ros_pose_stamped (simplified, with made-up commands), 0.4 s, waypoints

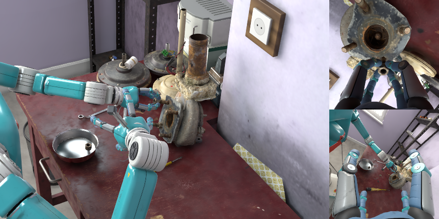R 372 -269 377, 16 94 -29, 96 -23 -19, 126, tips 0 -73 123, 72 0 123, 0 72 123, -72 0 123. L 654 60 127, 93 -22 -31, -28 13 -95, 15, tips 0 12 123, 16 0 123, 0 -16 123, -15 0 123. Camera -99 -1242 1227, 41 68 -60, 87 -49 5
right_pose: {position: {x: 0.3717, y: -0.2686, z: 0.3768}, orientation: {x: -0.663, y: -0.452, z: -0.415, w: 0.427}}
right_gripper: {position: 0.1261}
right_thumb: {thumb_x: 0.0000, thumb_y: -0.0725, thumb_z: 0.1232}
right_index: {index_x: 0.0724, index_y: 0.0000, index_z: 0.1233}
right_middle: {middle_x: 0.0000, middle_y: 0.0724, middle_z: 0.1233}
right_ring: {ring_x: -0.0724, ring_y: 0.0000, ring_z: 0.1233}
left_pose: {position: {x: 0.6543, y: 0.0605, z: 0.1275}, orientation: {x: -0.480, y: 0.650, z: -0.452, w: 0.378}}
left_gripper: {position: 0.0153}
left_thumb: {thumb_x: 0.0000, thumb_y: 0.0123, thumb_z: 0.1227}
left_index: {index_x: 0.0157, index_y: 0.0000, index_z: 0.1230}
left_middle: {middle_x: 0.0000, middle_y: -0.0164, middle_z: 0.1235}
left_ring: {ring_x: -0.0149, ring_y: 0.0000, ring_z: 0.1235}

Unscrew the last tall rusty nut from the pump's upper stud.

right_pose: {position: {x: 0.3719, y: -0.2685, z: 0.3768}, orientation: {x: -0.663, y: -0.452, z: -0.416, w: 0.427}}
left_pose: {position: {x: 0.6537, y: 0.0594, z: 0.1279}, orientation: {x: -0.713, y: 0.380, z: -0.571, w: 0.144}}
left_gripper: {position: 0.0003}
left_thumb: {thumb_x: 0.0000, thumb_y: 0.0021, thumb_z: 0.1170}
left_index: {index_x: -0.0012, index_y: -0.0020, index_z: 0.1140}
left_middle: {middle_x: 0.0010, middle_y: 0.0025, middle_z: 0.1135}
left_ring: {ring_x: 0.0029, ring_y: -0.0020, ring_z: 0.1144}
